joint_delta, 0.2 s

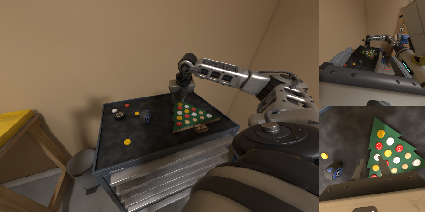R joints 52 87 -43 111 -102 90 55, 400 -460 106, 24 -17 -96, -54 -84 1, 37. L joints 82 38 -21 99 -50 79 -30, 352 99 470, -9 -98 -18, -96 13 -25, 110. Torso joints 470. Base. Head -42 34. Camera 106 -59 401, 61 -55 -56, -67 -74 0

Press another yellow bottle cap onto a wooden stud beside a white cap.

R573386470455464555445500 L500500500500501500500500 B500500500
